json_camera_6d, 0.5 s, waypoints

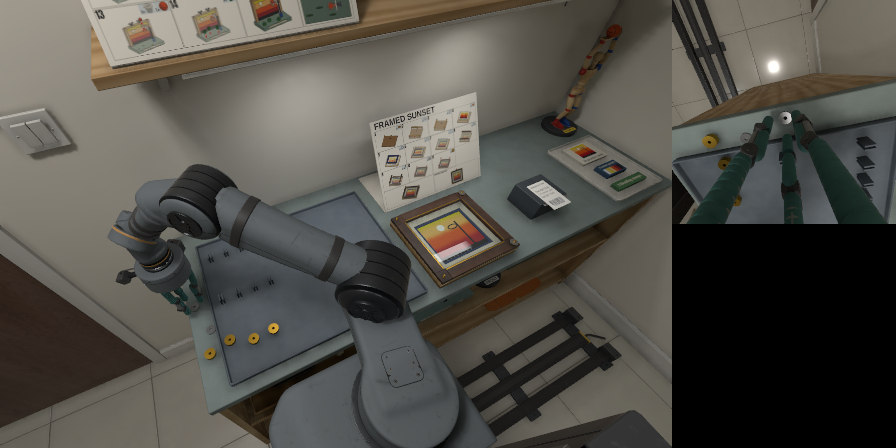R -384 204 848, 0 64 77, -83 -43 36, 34. Base. Head -26 50. Camera 824, 0 -64 -77
{"arm": {"position": [-0.384, 0.204, 0.848], "rotation": [-0.560, 0.636, -0.530, -0.828, -0.432, 0.358], "gripper": 0.034}, "base": [0.000, 0.000, 0.000], "head": [-0.447, 0.879]}

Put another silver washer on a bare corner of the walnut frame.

{"arm": {"position": [-0.386, 0.220, 0.870], "rotation": [-0.568, 0.636, -0.522, -0.823, -0.440, 0.359], "gripper": 0.034}, "base": [0.000, 0.000, 0.000], "head": [-0.445, 0.879]}
